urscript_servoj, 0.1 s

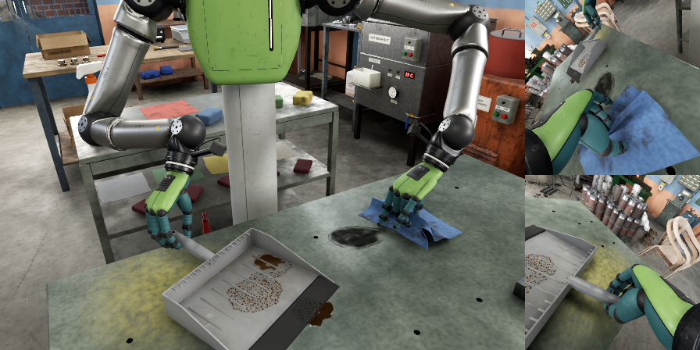R joints 14 30 -50 118 -7 -93 95, 441 -143 54, 13 17 -98, 78 -63 -1, 16, tips 14 30 124, 21 61 125, 4 62 125, -13 60 122, -28 58 109. L joints -9 76 -31 106 105 -35 -70, 331 352 14, 0 -1 -100, -41 91 0, 54, tips 15 -5 124, 21 -102 126, 4 -47 124, -13 -51 122, -28 -104 102. Camera 1110 34 542, -89 0 -46, 1 100 -4
servoj([0.2421, 0.5244, -0.8651, 2.0566, -0.1244, -1.6241, 1.6502]) # right
rq_move(212) # right
set_thumb([0.014, 0.030, 0.124]) # right
set_index([0.021, 0.061, 0.125]) # right
set_middle([0.004, 0.062, 0.125]) # right
set_ring([-0.013, 0.060, 0.122]) # right
set_little([-0.028, 0.058, 0.109]) # right
servoj([-0.1556, 1.3308, -0.5436, 1.8430, 1.8305, -0.6027, -1.2256]) # left
rq_move(111) # left
set_thumb([0.015, -0.005, 0.124]) # left
set_index([0.021, -0.102, 0.126]) # left
set_middle([0.004, -0.047, 0.124]) # left
set_ring([-0.013, -0.051, 0.122]) # left
set_little([-0.028, -0.104, 0.102]) # left

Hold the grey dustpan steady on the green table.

servoj([0.2438, 0.5221, -0.8653, 2.0550, -0.1247, -1.6281, 1.6496]) # right
rq_move(251) # right
set_thumb([0.017, 0.058, 0.113]) # right
set_index([0.020, 0.045, 0.120]) # right
set_middle([0.004, 0.056, 0.123]) # right
set_ring([-0.012, 0.053, 0.119]) # right
set_little([-0.028, 0.057, 0.109]) # right
servoj([-0.1601, 1.3199, -0.5429, 1.8298, 1.8444, -0.6051, -1.2466]) # left
rq_move(250) # left
set_thumb([0.018, -0.051, 0.114]) # left
set_index([0.021, -0.080, 0.129]) # left
set_middle([0.005, -0.040, 0.119]) # left
set_ring([-0.012, -0.072, 0.122]) # left
set_little([-0.028, -0.103, 0.103]) # left
